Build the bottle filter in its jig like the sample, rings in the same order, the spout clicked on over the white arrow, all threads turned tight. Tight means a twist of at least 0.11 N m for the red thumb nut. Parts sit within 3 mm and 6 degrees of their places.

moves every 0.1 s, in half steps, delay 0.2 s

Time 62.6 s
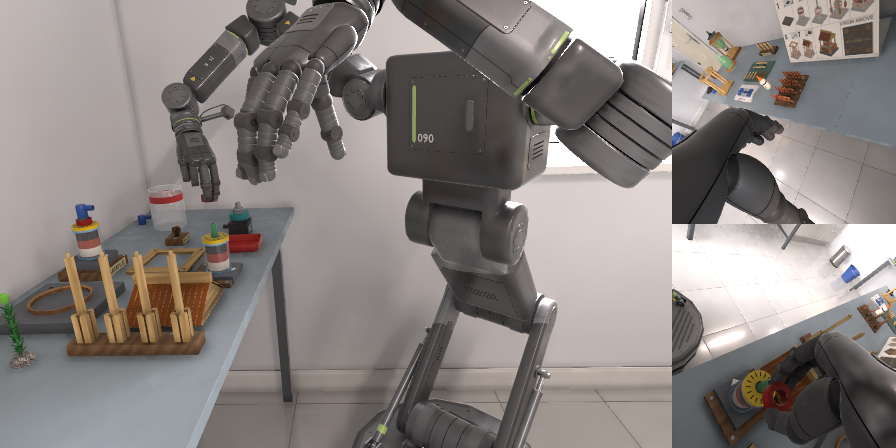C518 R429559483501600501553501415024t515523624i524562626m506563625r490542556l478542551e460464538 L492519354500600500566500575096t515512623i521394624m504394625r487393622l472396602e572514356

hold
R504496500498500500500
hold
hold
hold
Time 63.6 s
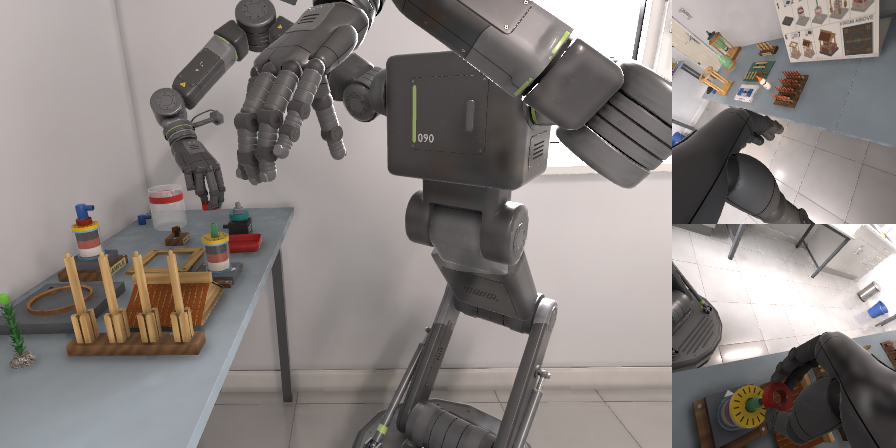C518 R431563476501600501568500427024t515523624i524562626m506563625r490542556l478542551e455468533 L492519353500600500566500575096t515512623i521394624m504394625r487393622l472396602e572514356

R504532500
R502528500
R504524500
R504514500
R502504500
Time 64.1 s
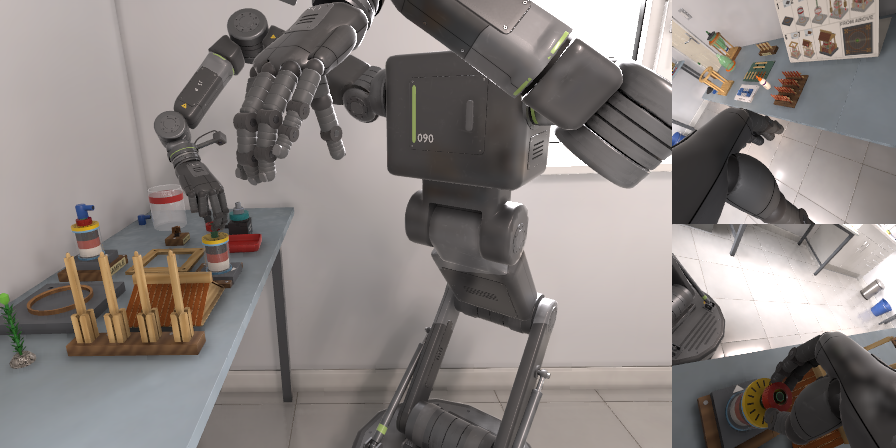C518 R431574476501600501568500427024t515523624i524562626m506563625r490542556l478542551e451474532 L492519354500600500566500575096t515512623i521394624m504394625r487393622l472396602e572514356

Rm500495498r500501500
hold
R502498500500506500500
R502498500500546500500e516484519
R502498500500588500500
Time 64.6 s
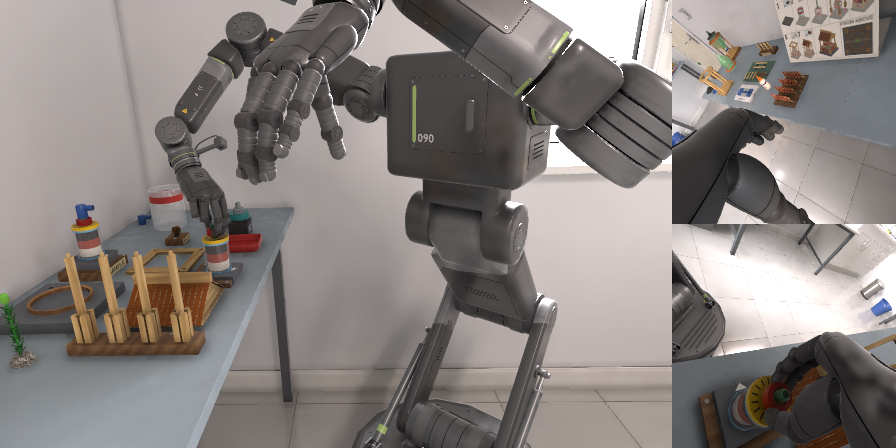C518 R432576476501600501568500427024t515523624i524562626m506563625r490542556l478542551e450476532 L492519354500600500566500575096t515512623i521394624m504394625r487393622l472396602e572514356

R500498500500612502500
R500498500500616502500
R500498500500616500500
R500498500500616500500
R500498500500616500500
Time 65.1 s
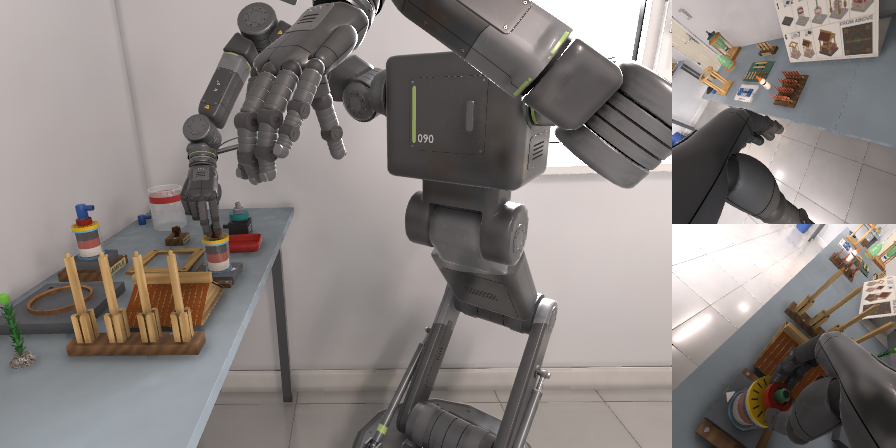C518 R431577476501600500501500400024t514523624i524562626m506563625r490543556l478542551e457469539 L492519354500600500566500575096t515512623i521394624m504394625r487393622l472396602e572514356

R500498500500614502500e493518511
R500498500500614502500t504517496m500494498
R500500502500614500500e462552485
R502498502502612500500e453556466
R502498502502610500500e450544436
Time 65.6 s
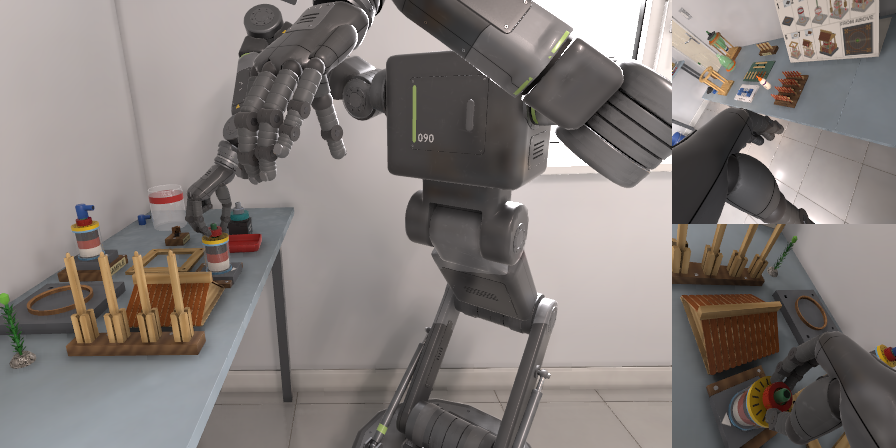C518 R430577476501600498414500449024t514524624i524562626m506563625r490543556l478542551e458472544 L492518354500600500566500575096t515512623i521394624m504394625r487393622l472396602e572514357

R502498502500610500500e456520412
R502498500500614502500
R502498500502616502500
R502498500500610500500
R504498498500572500500
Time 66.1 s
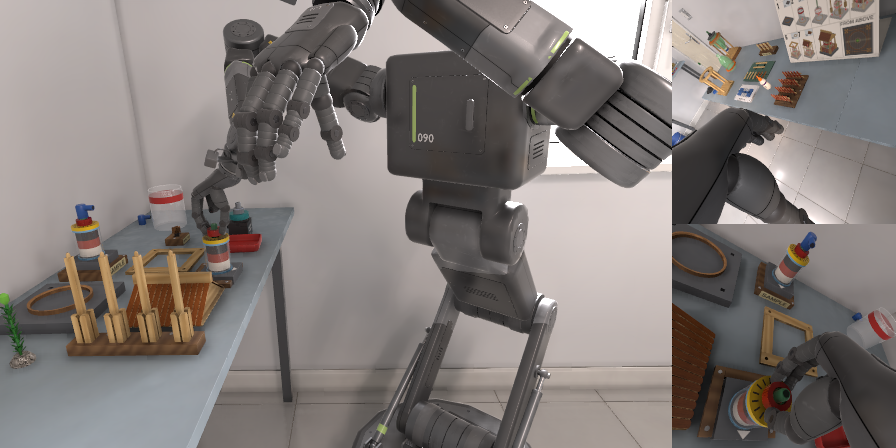C518 R430577477499600498417500556024t515524624i525562626m506563625r490543556l478542551e445480522 L492519353500600500566500575096t515512623i521394624m504394625r487393622l472396602e572514357

R502498498500530500500
R502498500
R502498500498500500500
hold
Rt502513497i498492498m500495498
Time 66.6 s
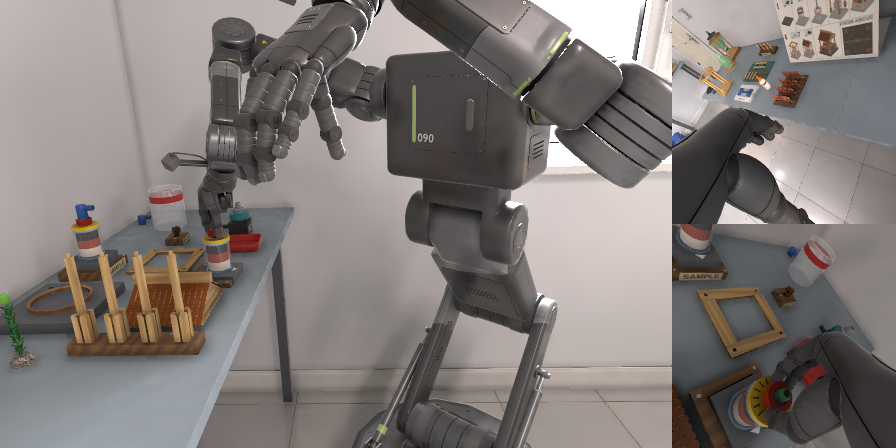C518 R431577477499600499448500586024t515524624i525562626m506564625r490543556l478542551e444480516 L492519354500600500566500575096t515512623i521394624m504394625r487393622l472396602e572514357

R502496500500496500500t501505499i499497499m500498499
R504494500502494498500t500499500i500501500m500501500
R504496498502484498500t500499500i500501500m500501500
R504496498500472500500t500498500i500501500m500502500
R504496500500440500500t500498500i500502500m500502500
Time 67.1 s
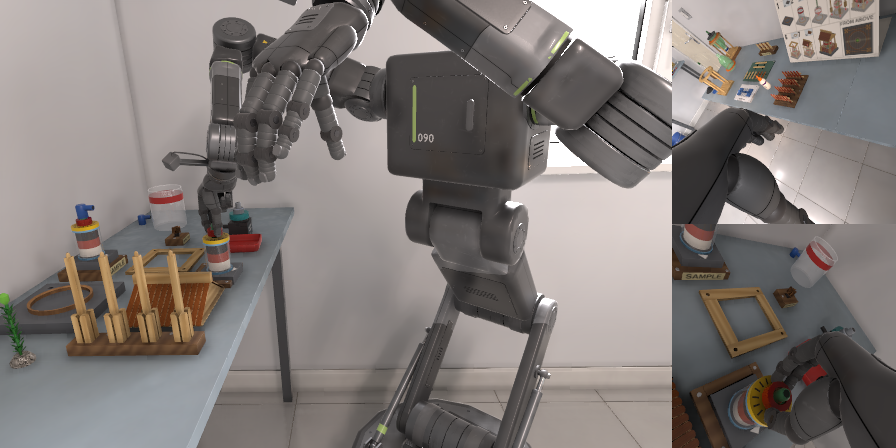C518 R431577477500600499446501584026t515523624i525564626m506564625r490543556l478542551e444480516 L492519354500600500566500575096t515512623i521394624m504394625r487393622l472396602e572514357

R502496500500408500500t500495500i500505500m500506500r500500501l500500501
R502498502500392500500t500495500i499510499m500509500r500499502l500499504e523504592
R502498502500390500500t500498500i499508499m500507500r500498506l500499503
R504498500500394500500t500501500m500503500r500499504l501498505e540506605
R504498498500400500500i500501500l500500503e545478574
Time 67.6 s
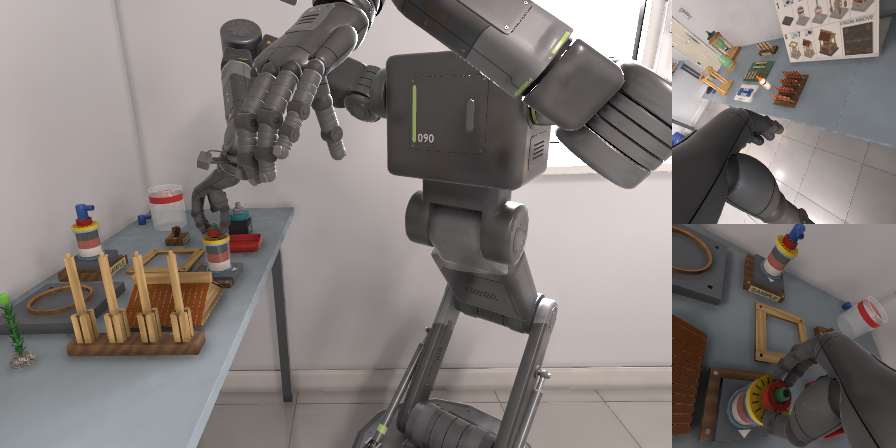C518 R431576477501600500407501537037t515519624i524570626m506571625r490542557l478541552e447480529 L492519353500600500566500575096t515512623i521394624m504394625r487393622l472396602e572514356

R502496498500398500500t500501500r500500502l500500503e548448540
R502498498500394500500l500500502
R502496500500390500500r500500502
R502498502500390500500r500500502l501500501
R500498502498388500500r500500502l501500501
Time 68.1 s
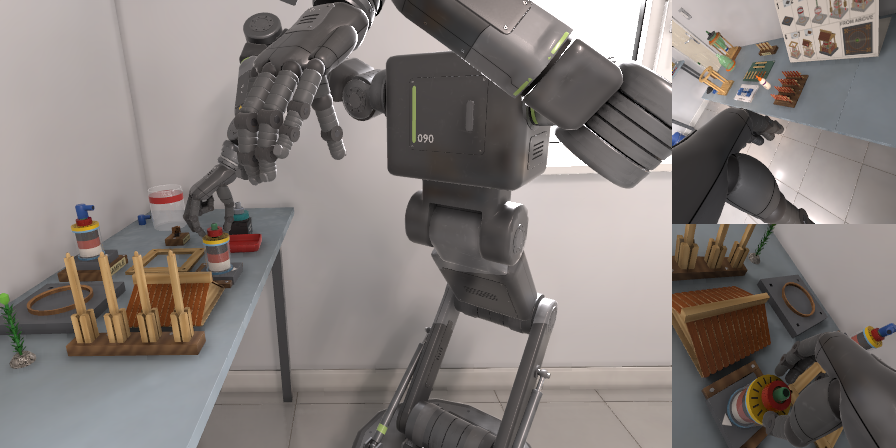C518 R431576476501600501416501445040t515519624i524574625m506574625r490541562l478540557e459473546 L492519354500600500566500575096t515512623i521394624m504394625r487393622l472396602e572514356

R502498500500388498500r500500502e483492463
R502498498500388498500
R504498500500388500500r500499501l500499501
R504498500500390498500e462530455
R504498500500390498500
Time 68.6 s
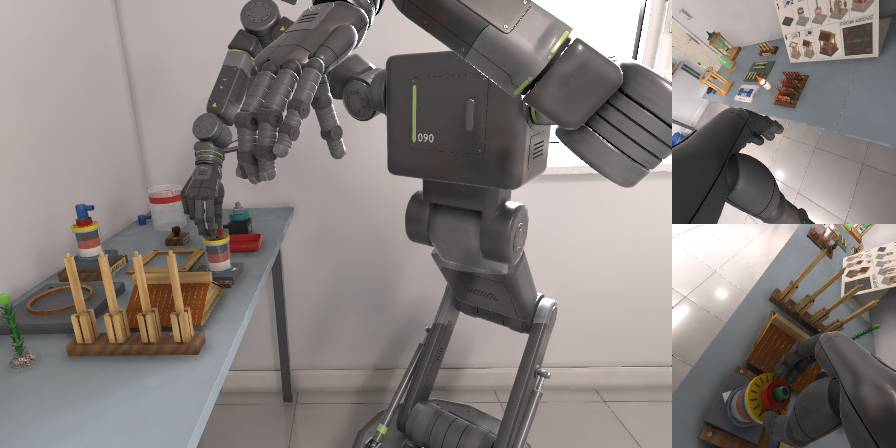C518 R431576477500600501503501400040t515519624i524574625m506574625r490541565l479540559e457468538 L492519354500600500566500575096t515512623i521394624m504394625r487393622l472396602e572514357

R504498500500388500500
R506498499500388500500
R506496499502388500500e474514414
R506496499502388498500
R504496500500390498500
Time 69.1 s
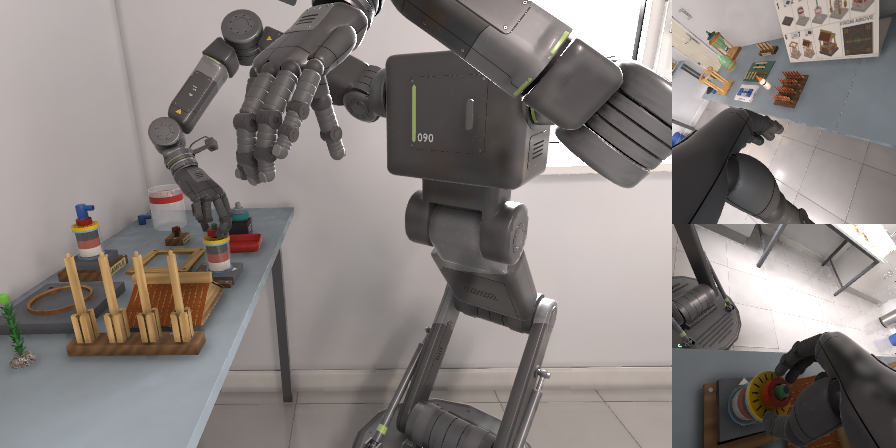C518 R431577477499600500587501450040t515519624i524574625m506574625r490540566l478539560e448476525 L492519354500600500566500575096t515512623i521394624m504394625r487393622l472396602e572514356

R504498502500388500500e494504436
R504498502500388500500e497502450
R504498502500390500500e497506470
R502498502500390500500e500500480
R502498502500390502500e501498494
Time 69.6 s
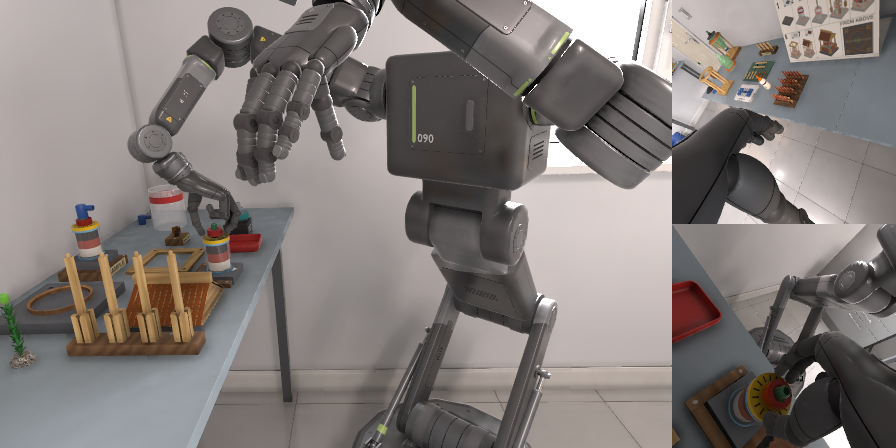C518 R431577477500600499587500548040t515519624i524574625m506574625r490540566l478539560e445477506 L492519353500600500566500575096t515512623i521394624m504394625r487393622l472396602e572514356

R502496500500388502500
R502496500500388502500e505490508
R502496498500416500500e498504520
R502498500500462500500
R500498502
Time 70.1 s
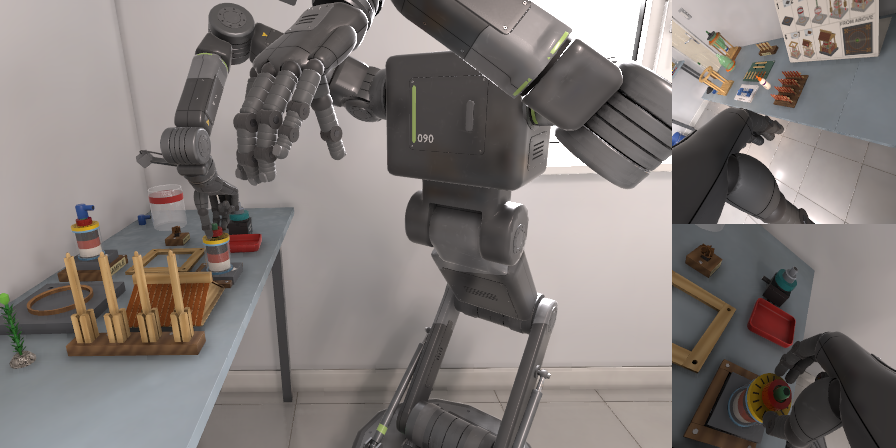C518 R431576477500600499504501600040t515519624i524574625m506574625r490540566l478539560e446475505 L492519354500600500566500575096t515512623i521394624m504394625r487393622l472396602e572514357

R500498500500500502500
hold
Rm500499500
R502496502t500505500i500495500m500495500
R502496504502502502500m500495500
